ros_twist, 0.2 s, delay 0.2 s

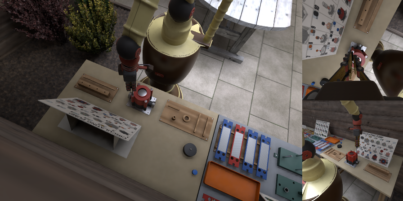R 467 -68 1021, -1 1 -100, -91 -41 0, 4. Base. Camera 827 124 1756, -41 -9 -91, -39 92 8

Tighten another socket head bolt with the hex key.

twist: {linear: {x: -0.011, y: 0.004, z: 0.000}, angular: {x: -0.04, y: -0.02, z: -2.20}}
gripper: {position: 0.000}
cmd_vel: {linear: {x: 0.000, y: 0.000}, angular: {z: 0.00}}
